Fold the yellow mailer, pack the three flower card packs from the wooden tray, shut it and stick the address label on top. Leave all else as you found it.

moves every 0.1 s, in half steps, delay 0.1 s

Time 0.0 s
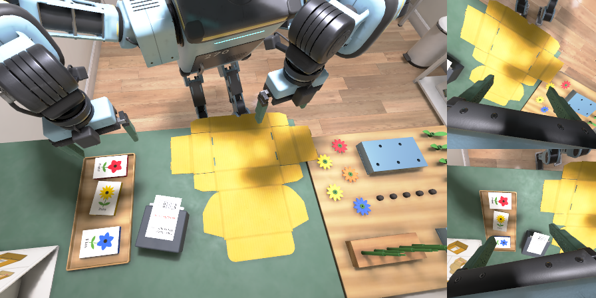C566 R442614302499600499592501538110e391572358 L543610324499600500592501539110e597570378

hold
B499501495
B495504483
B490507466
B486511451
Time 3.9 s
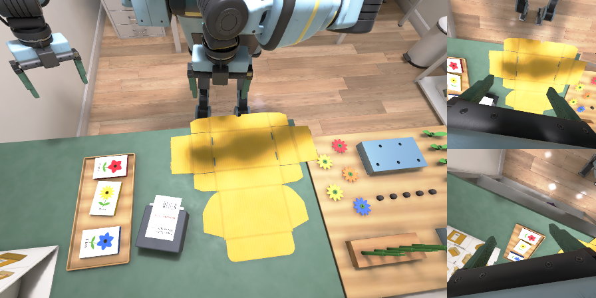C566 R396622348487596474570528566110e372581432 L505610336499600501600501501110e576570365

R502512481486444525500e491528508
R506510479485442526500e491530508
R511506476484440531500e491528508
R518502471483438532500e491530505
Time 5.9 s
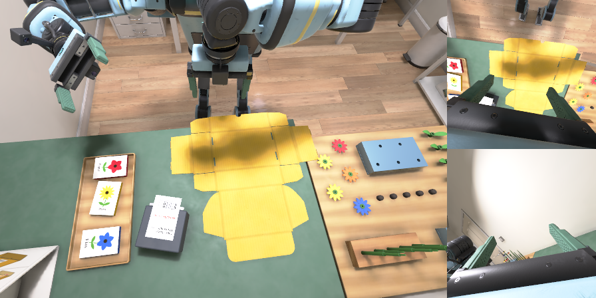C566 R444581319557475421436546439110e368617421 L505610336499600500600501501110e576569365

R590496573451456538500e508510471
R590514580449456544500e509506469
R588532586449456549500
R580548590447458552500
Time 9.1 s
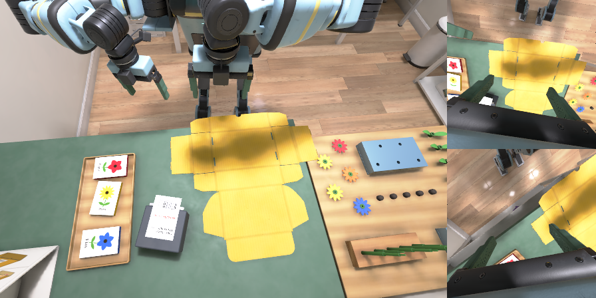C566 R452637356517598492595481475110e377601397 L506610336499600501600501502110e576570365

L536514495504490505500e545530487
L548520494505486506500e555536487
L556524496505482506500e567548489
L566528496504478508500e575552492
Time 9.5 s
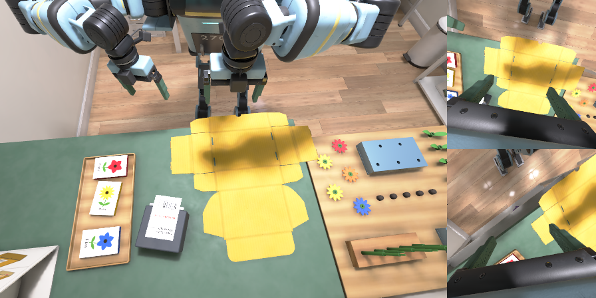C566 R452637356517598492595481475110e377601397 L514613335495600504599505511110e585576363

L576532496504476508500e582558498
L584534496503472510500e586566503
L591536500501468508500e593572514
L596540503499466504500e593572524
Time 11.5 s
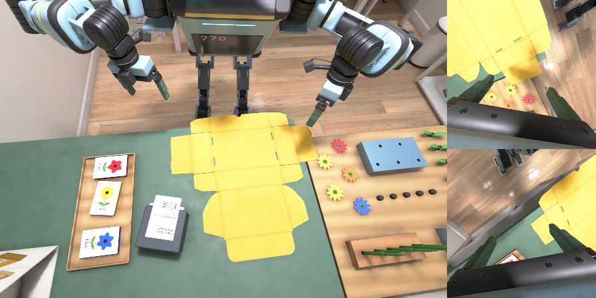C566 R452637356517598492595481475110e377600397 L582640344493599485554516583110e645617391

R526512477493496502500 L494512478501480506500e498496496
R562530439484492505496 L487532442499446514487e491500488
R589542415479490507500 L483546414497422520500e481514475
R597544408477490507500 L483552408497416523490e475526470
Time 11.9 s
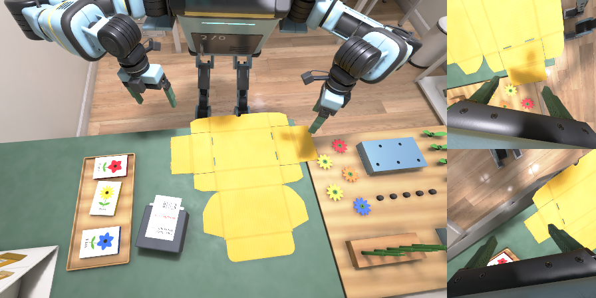C566 R461640347515598485596482481106e381600390 L580644337491598483530519594089e644616390

R597546411475490509500 L481552410497416523500e472530468
R598542409474490508496 L483548408497414523491
R598544409475488506500 L485548408496414522500
R597544408475488506500e596514438 L485546408496414522500
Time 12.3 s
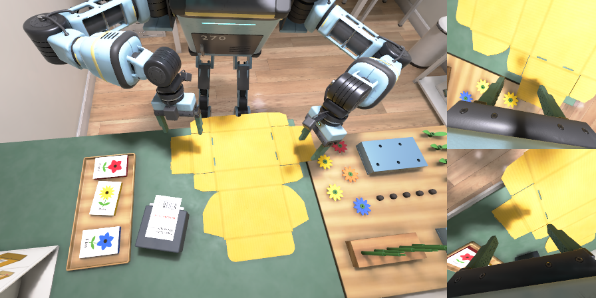C566 R481650328511595470599486491102e399601371 L576655317489596476466519592070e638622383

R597544408474490508500e597514446 L486540411496414522500
R597542408474490508496e605516452 L487536412496414525500
R598542409475488506500 L489532413494414524500
R598542409475488506500 L491532414496414522500
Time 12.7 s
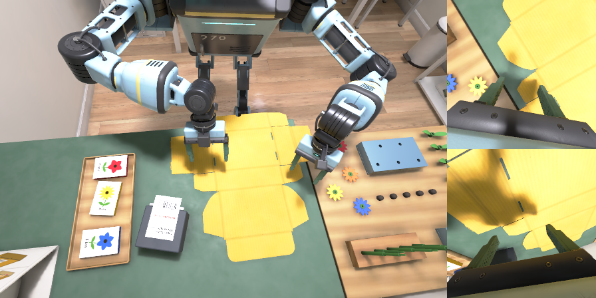C566 R502659309509589455600491501098e421604359 L574663298492594468416511553070e629628375

R598542409474490508500 L491530414496416522500
R597542411474490508497 L492530413494416524500
R583540422478490506500 L495522435497436518500
R560542443485492503500 L496510472498470509500
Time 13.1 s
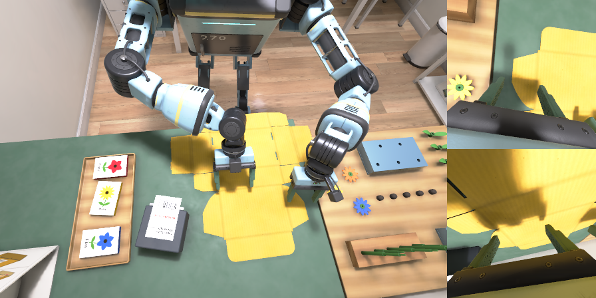C566 R522668290508580441599498510095e445611353 L572670281498593463400497495070e615632367

R534544466489496501500
R513544487
R502540497 L501500498498500499500
R501542498 L501504496
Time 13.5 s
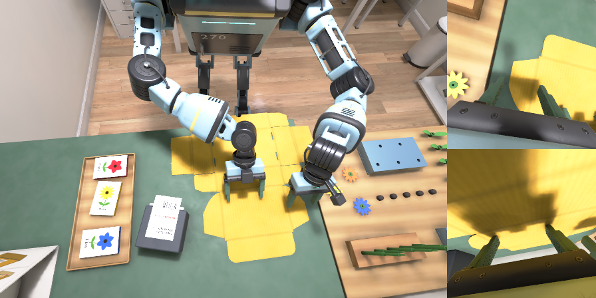C566 R528673284508575434599501513095e457616354 L571670280499593462401495488070e612632365

hold
hold
hold
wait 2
L502506491
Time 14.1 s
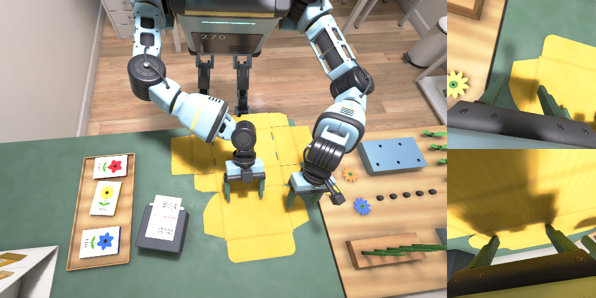C566 R528673284508574434599501513095e457616354 L571670280500592462401495488070e612632365

L503506490
L503506490
hold
hold
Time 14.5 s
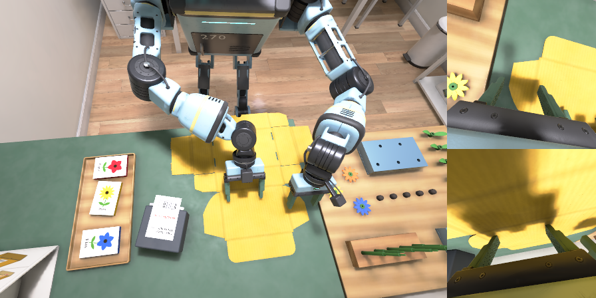C566 R528673284508574434599501513095e457616354 L572671279500592462401495488070e611632365

L501516493
L499530492
L497538490
L496534489
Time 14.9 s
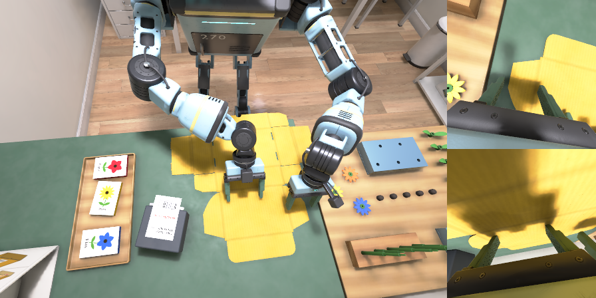C566 R528673284508574434599501513095e457616354 L571674278500592462401495488070e611633365

L485522491
L476510492
L476500492
L485488493
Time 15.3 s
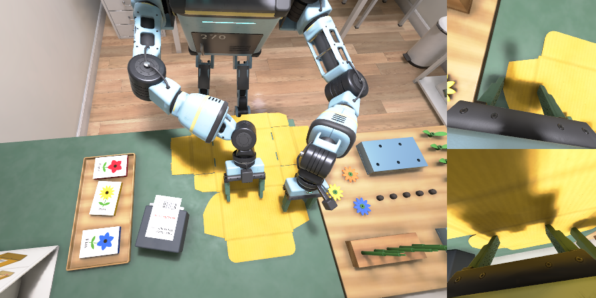C566 R528673284508574434599501513095e457616354 L569676278501592462401496487071e608634364

L485476493501500498500
L483472492501502496500
L478474493501502496500
L473472492
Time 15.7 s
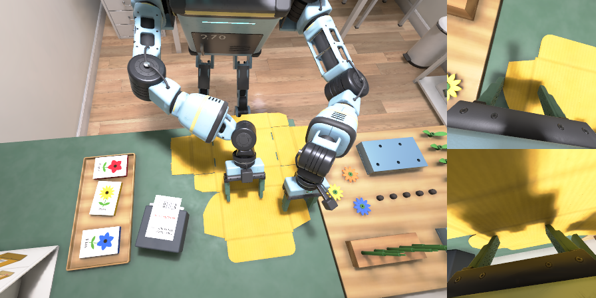C566 R528673284508574434599501513095e457616354 L568671277505593463401500487071e606632363

L471476492
L475484493
L505502496499502517500
L536518500497502533500
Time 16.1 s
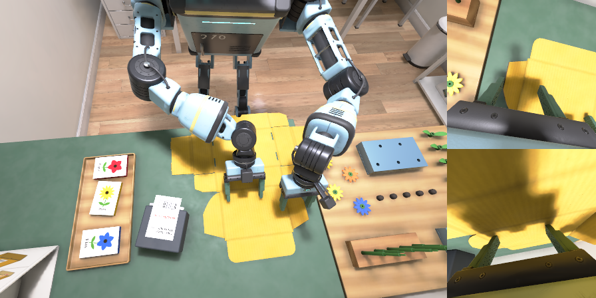C566 R528673284508574434599501513095e457616354 L564666277505593462401500488071e604628361

L540540501494500544500
L524546498489500547492
L498528496484498543500
L483500492479494540482
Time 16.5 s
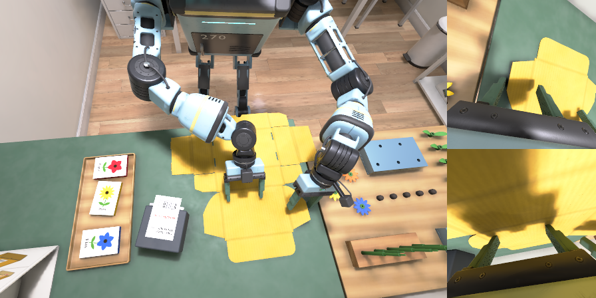C566 R528673284508574434599501513095e457616354 L570673278476587457406469488062e615637368

L478486493481494534500
L476490494485496526478
L486506492488496516500
L493520492491496508468
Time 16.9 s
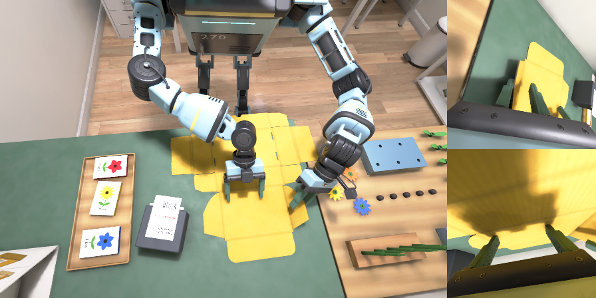C566 R528673284508574434599501513095e457616354 L567670277461574445415448490026e621643375

L498520493
hold
L499506494500500500500
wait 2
R501512498 L499506494500500500508
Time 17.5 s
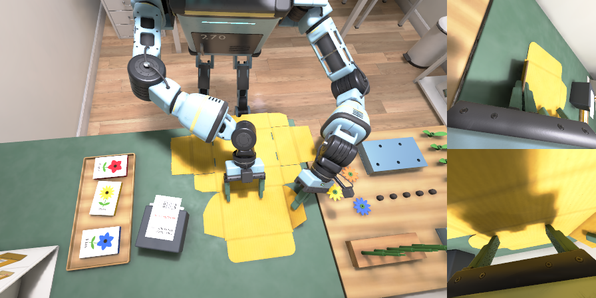C566 R528673284508574434599501513095e457616354 L567672277460571442417445490002e622646377

R501488508
R498480554
R490480601
R488492630
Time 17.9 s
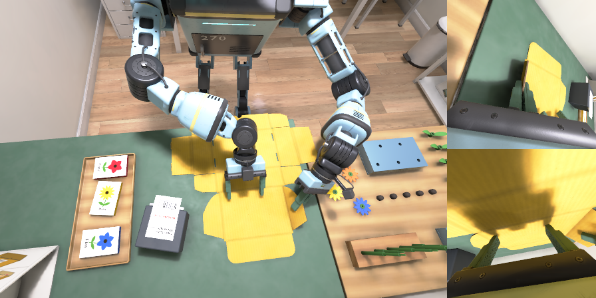C566 R529671288508576436599500513095e454614353 L567672276459570442418444490003e622646377

R490496634502500501500 L500506500
R490500634
R488500630 L500506500500500497508
R489506615499500502500
